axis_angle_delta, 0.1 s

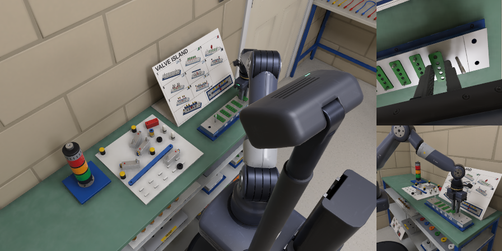R 440 -434 868, 0 -1 -100, 2 -100 1, 21. Base. Camera -132 506 1904, 46 -46 -76, -71 -71 0

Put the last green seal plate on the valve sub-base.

position: 0.0 -0.2 -0.1; rotation: -0.56 -0.62 0.55 0.2; gripper: 0.0
base: 0.0 0.0 0.0
